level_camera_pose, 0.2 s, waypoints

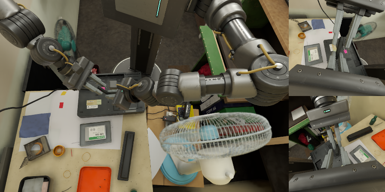R -114 556 250, 67 71 -22, -32 1 -95, 24. L -81 586 237, -67 71 22, 31 0 95, 10. Base. Camera 1529, 9 92 37, 99 -10 0
R472639312567571478468501405024 L480646309433571522531500595010 B500500500

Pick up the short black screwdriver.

R474642311567571478469500405024 L480646309433571522532500595000
